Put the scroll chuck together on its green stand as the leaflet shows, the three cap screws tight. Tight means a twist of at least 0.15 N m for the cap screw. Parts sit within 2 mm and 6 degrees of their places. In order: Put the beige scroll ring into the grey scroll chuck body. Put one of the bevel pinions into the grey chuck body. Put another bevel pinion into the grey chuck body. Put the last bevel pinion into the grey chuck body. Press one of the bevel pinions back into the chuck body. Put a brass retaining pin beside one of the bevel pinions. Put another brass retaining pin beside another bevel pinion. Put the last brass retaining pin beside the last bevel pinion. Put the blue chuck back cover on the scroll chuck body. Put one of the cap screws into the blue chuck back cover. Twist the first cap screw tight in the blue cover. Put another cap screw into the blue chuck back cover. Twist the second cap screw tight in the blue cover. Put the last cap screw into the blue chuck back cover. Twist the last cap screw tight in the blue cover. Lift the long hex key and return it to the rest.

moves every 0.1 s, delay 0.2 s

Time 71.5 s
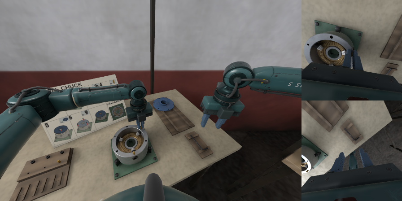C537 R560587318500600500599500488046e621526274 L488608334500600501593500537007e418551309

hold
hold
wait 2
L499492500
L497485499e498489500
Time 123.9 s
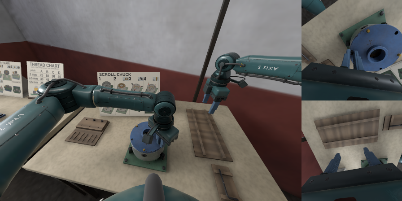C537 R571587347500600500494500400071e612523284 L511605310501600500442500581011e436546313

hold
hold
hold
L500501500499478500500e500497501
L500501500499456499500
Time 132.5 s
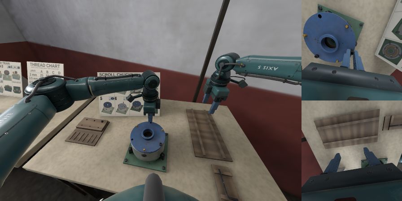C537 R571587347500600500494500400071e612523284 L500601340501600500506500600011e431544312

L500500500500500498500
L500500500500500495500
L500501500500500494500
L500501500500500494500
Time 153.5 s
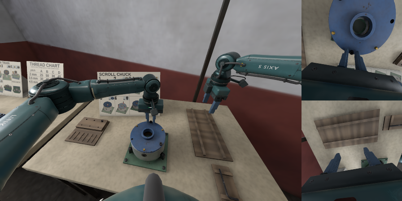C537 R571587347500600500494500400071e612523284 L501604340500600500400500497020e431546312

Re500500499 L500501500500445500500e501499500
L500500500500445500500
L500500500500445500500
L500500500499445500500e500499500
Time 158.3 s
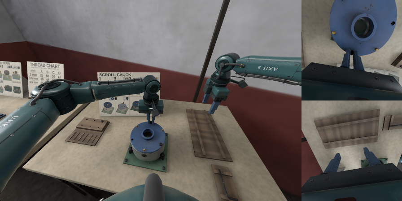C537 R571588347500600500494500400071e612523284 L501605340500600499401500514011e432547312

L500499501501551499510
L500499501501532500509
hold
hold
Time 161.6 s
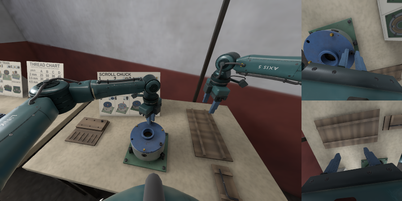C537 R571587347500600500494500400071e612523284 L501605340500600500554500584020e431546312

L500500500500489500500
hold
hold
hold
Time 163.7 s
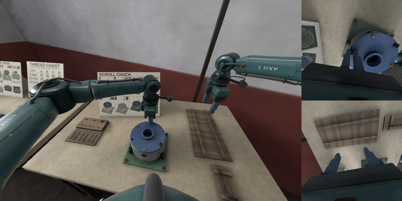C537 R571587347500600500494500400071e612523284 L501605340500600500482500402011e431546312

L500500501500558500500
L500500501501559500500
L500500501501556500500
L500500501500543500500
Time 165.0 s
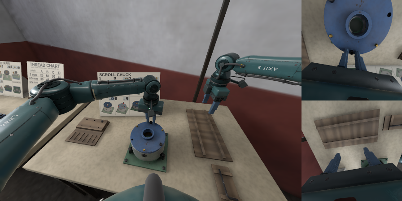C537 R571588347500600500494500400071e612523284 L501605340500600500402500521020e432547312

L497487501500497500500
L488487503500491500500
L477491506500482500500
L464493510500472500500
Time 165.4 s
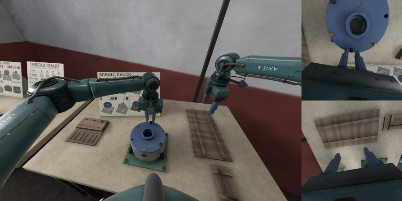C537 R571588347500600500494500400071e612523284 L500602341500600500401500517020e431545312

Re500501500 L454493513500463500500e465494490
L447498514500458500500e462496487
L444506515500456500504e463500485
L445515515500456500500
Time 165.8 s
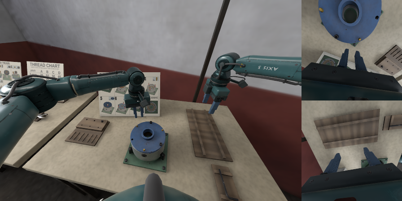C537 R571587347500600500494500400071e612523284 L483598345500600500404500470020e419543309

L447521515500457500500
L447525514500458500500
L448525514500459500505
L447525514500459501500
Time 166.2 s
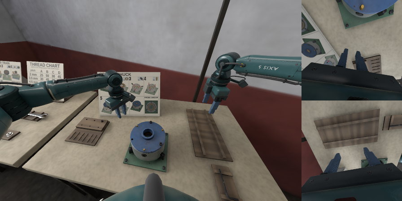C537 R571587347500600500494500400071e612523284 L455607353501600500450501413024e401547301

L448525514500459500500e484507487
L453523513500462500500
L459519511500467500503
L469514508500476501500
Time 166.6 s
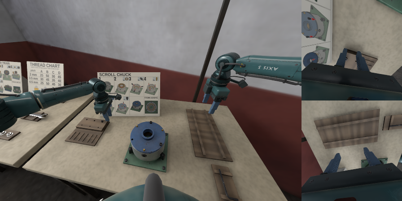C537 R571587347500600500494500400071e612523284 L435617358501600500503500400029e396550296

L480509505501484501500
L491504503501492500500
hold
hold
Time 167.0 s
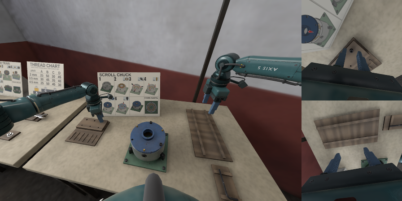C537 R571588347500600500494500400071e612523284 L423623361500600501536500407032e393553294

hold
L500505499499500500494
L500510499499500500491
L501511499
L500509500
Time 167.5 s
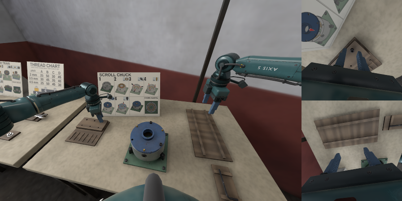C537 R571588347500600500494500400071e612523284 L423623361500600500536500407028e393554294

L500505500
hold
hold
L500500500500500500477
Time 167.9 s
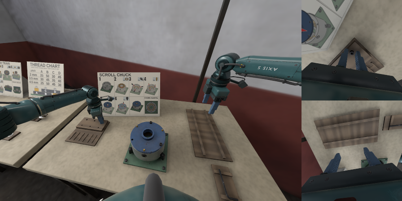C537 R571588347500600500494500400071e612523284 L423627361500600500536500407023e394555294

hold
hold
hold
hold
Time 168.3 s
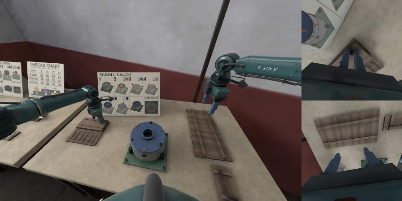C537 R571588347500600500494500400071e612523284 L423627361500600500536500407013e394556294

hold
L500491500
L502484499500498500500
L507484495500491500500
L514489489500483500500e496492498
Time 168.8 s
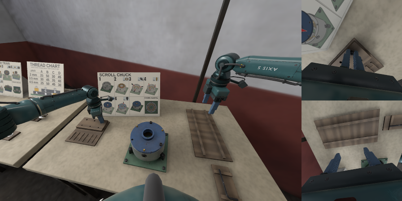C537 R571588347500600500494500400071e612523284 L424625361500600500536500407012e393554294

L523489481500471500500
L530487475500460500500
L535486472499455500500
L538486470499452499500e500493501
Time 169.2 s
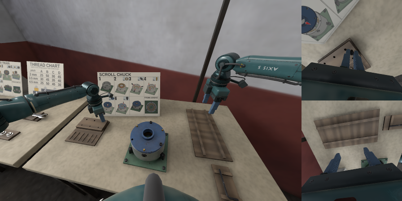C537 R571587347500600500494500400071e612523284 L430619356500600500559500419012e392551293

L539486470499450499500
L538486469499450500500
L538485469499450500500
L538486470500451499500
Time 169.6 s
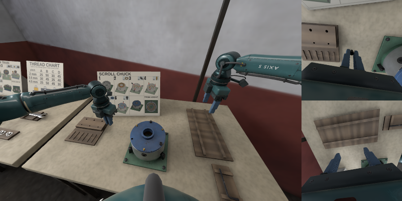C537 R571586347500600500494500400071e612523284 L446612343500600500597500478012e391548293

L538486470500451499500
L538486470499450500500e516494513
L537486471499452500500e518494514
L534487473499456500500e520495514
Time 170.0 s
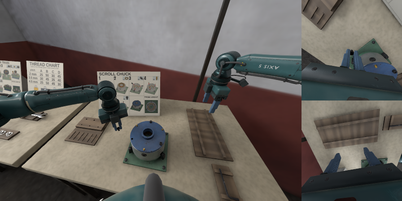C537 R571586347500600500494500400071e612523284 L465605328500600500582499558012e397546298

L527490478499464500500e517495512
L519493485500475500500
L510496492500486499500
L504498497500494499500
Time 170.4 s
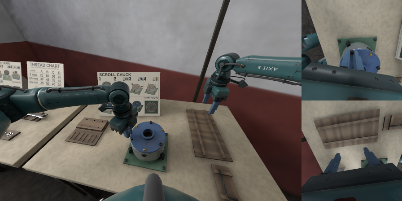C537 R571587347500600500494500400071e612523284 L477601318500600500539500592012e404545302

hold
hold
L500501500
L499505501500497501500
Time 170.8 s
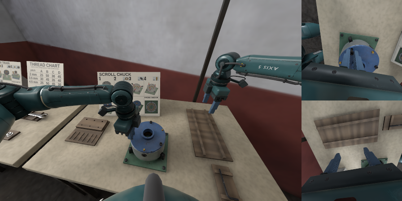C537 R571587347500600500494500400071e612523284 L480600316501600500527500596012e406545303

L499509501500494501500
L500511501
L500510501
L500506500
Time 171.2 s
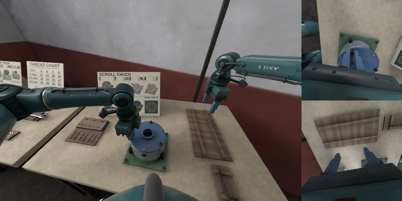C537 R571587347500600500494500400071e612523284 L480603316500600500522500598012e406546304

hold
hold
L500502501500524500500
L500502501500548500500
L500502501500556500500e500500500
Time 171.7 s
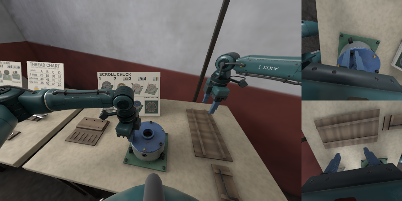C537 R571587347500600500494500400071e612523284 L480604316500600500522500598012e406547304

L500502501500557499500
L500502501500558499500e501497500
L500502501500558500500
L499502500500558500500
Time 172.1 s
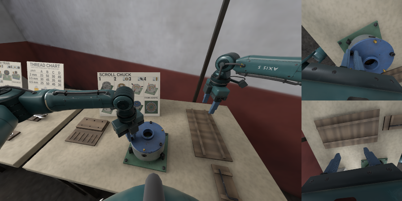C537 R571587347500600500494500400071e612523284 L480605316500600500584500554012e406547304

L499502500500558500500
L499502500500558501500
L498502500501558501500e501496501
L498502500500558500500
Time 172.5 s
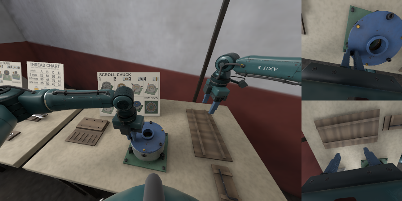C537 R571587347500600500494500400071e612523284 L480605316501600500592499461012e406547304

L498502501500558500500
L498502501500558501500
L497502501501558501500e500497500
L497502502501557500500
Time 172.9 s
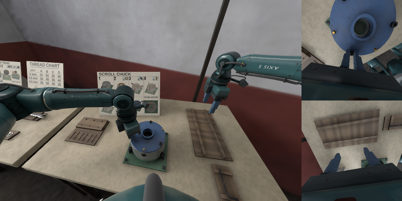C537 R571586347500600500494500400071e612523284 L480604316501600500539499408012e406545304

L497502502500557500500
L497502502501558501500
L497502503501558501500e499498500
L498502503501557500500
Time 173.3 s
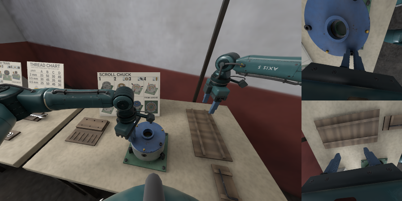C537 R571587347500600500494500400071e612523284 L480605316501600499446500416012e406546304

L499501502501558500500
L499501502501557500500e500498501
L499500502501558500500
L499499502501558500500
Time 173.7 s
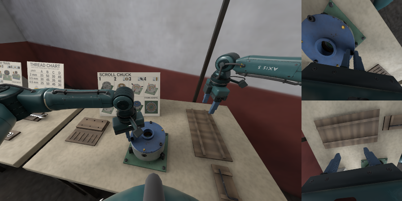C537 R571587347500600500494500400071e612523284 L480605316501600499403500477012e406546304

L499498502501558500500
L499497502501558500500e501496500
L499496502501554500500
L499496502501534500500
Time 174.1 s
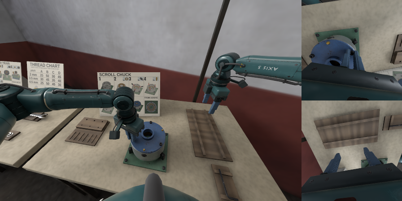C537 R571587347500600500494500400071e612523284 L480605316500600499419501559012e406545304

hold
hold
hold
L499496502500500500510
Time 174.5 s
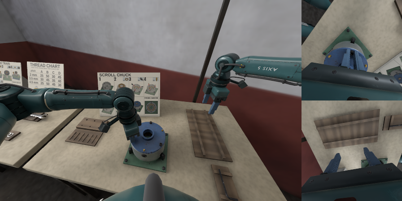C537 R571588347500600500494500400071e612523284 L480606316500600499459501591012e406545304

L499496502500500500508
hold
hold
L500500500500488500500
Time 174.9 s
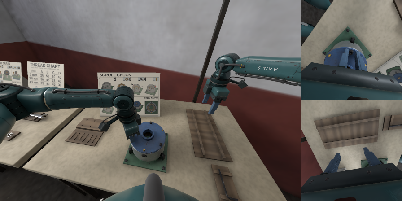C537 R571588347500600500494500400071e612523284 L480605316500600499459501591020e406545304

L500501500500465500500
Re499500500 L500501500500449501500e500499500
L500501500500445501500
L500500500500445500500
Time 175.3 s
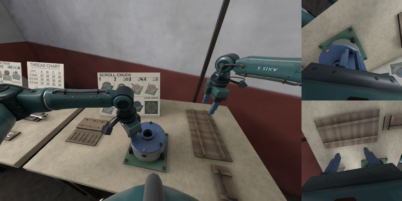C537 R571588347500600500494500400071e612523284 L480605316500600499430501571020e406545304

L500501500500444500500e498499499
L500501500500443500500
L500500500500444501500
L500500500500444501500
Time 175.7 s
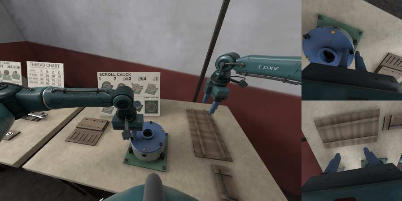C537 R571587347500600500494500400071e612523284 L480604316500600500401500484020e406544304

L500501500500444500500e500500500
L500501500500444500500
L500500500500445500500
L500500500500444500500
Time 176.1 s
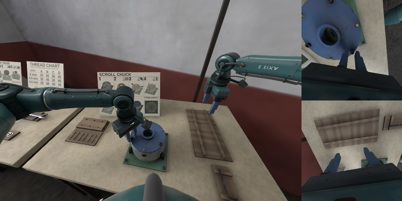C537 R571587347500600500494500400071e612523284 L480605316500600500438500422020e406545304

L500500500500444500500e500498501
L500500500500444500500
L500499500500444500500
L500500500499444500500
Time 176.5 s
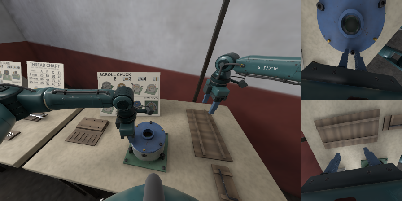C537 R571587347500600500494500400071e612523284 L480605316500600500518500402020e406545304

L500500500499444500500e499499500
L500500500500444500500
L500500500500445500500
L500500499500444500500
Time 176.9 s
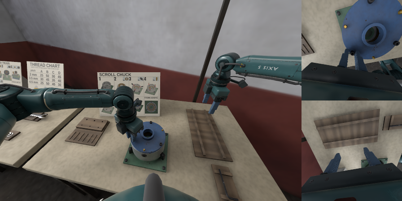C537 R571587347500600500494500400071e612523284 L480605316500600500591500458020e406545304

L500500500500444500500e500500500
L500500500500444500500
L500500500500444500500
L500500500500457500480e500500500
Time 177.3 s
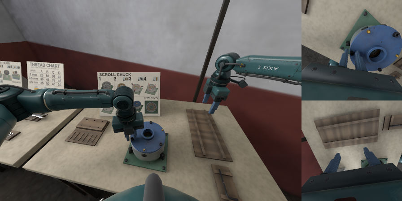C537 R571587347500600500494500400071e612523284 L480605316500600500595500530020e406546303

L500500500500479500500
hold
hold
hold
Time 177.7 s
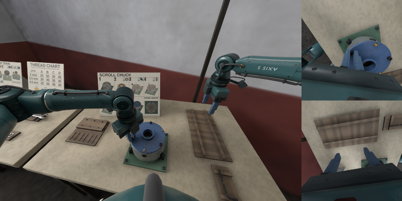C537 R571588347500600500494500400071e612523284 L480605316500600500569500573011e406547304

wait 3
L500500500500524500500
L500500500500547500500
L500500500500555500500
L500500500500556500500e501496501
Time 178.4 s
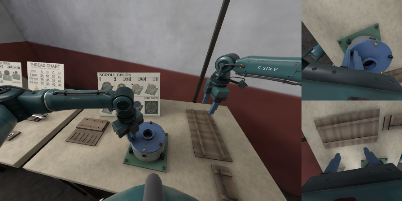C537 R571588347500600500494500400071e612523284 L480605316500600500578500562011e406547303

L499500500500556500500
L499500500500556500500
L499500500500556501500
L498500500500556501500e502497501
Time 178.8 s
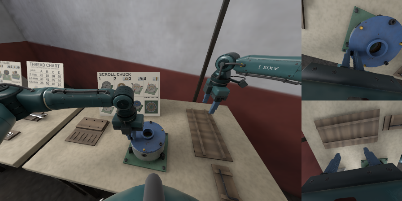C537 R571587347500600500494500400071e612523284 L480604316501600500598499482011e406545304

L498500500500556500500
L497500500500556500500
L497500501501555501500
L497500501501555501500e500497501
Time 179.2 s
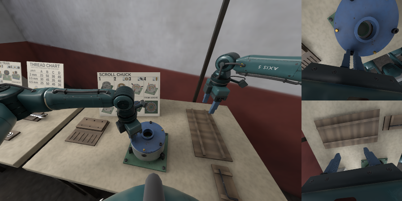C537 R571587347500600500494500400071e612523284 L480605316501600500542499409011e406546304

L497500502501556501500
L497500502501556501500
L497500503501555501500
L497500503501556500500e499497500
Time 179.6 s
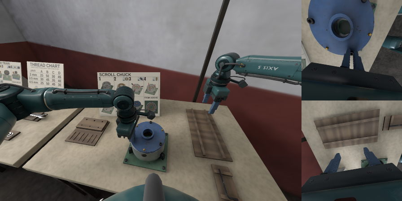C537 R571587347500600500494500400071e612523284 L480605316501600499469500405011e406545304

L497500503501556500500
L497500504501555500500
L498500504501555500500
L498500504502555500500e499497500
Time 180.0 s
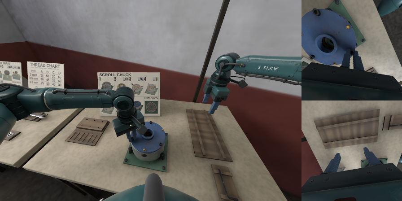C537 R571587347500600500494500400071e612523284 L480605316500600499404500471011e406545304

L499500504502556500500e501494500
L499500504501556500500
L500500504501556499500
L500499504501552499510
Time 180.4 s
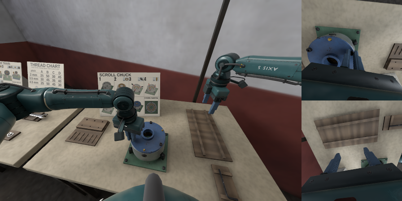C537 R571587347500600500494500400071e612523284 L480605316500600499415500552011e406544304

L500499503501532499509
L501499503501511500500
hold
hold
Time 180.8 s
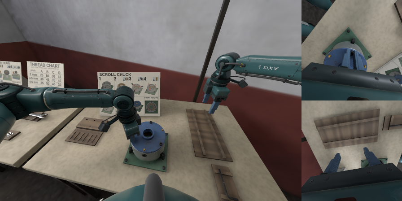C537 R571587347500600500494500400071e612523284 L480605316500600499458501591011e406545304

hold
hold
hold
L500501500500475500500
L499501500500451500500e499499499
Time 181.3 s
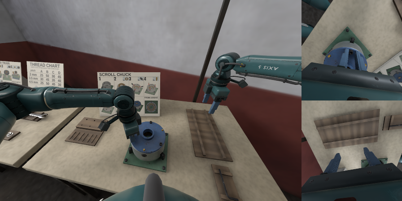C537 R571587347500600500494500400071e612523284 L480604316500600500460500592020e406545304

L499500500500443500500
L500500500500442500500
L500500500500442500500e501499500
L500501500500442500500
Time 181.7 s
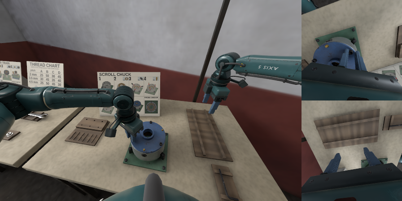C537 R571587347500600500494500400071e612523284 L480604316500600500410500544020e406545304

L500500500500442500500
L500500500500442500500
L500500500500442501500e501499501
L500501499500442501500
